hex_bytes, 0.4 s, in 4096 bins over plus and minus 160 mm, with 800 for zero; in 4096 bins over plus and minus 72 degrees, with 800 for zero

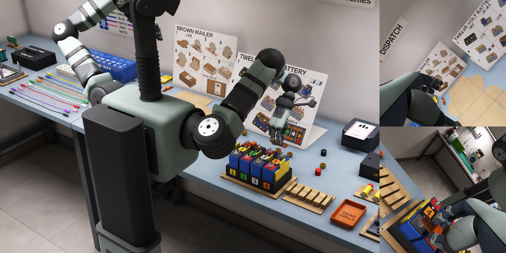R 257 938 1501, 0 100 0, -60 0 -80, 13, tips 13 25 104, 20 49 105, 5 52 105, -8 35 48. L -185 687 1856, 0 100 0, -63 0 -77, 81, tips 13 10 103, 18 -89 104, 3 -89 105, -11 -90 102. Base. Camera 1087, -3 50 87, 100 6 0

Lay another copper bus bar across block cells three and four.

7D984A89B80D80281EFFF7EA80780980080080080080080080080C7F68037F7803800800800000800800800800800800800800800800800800800800800
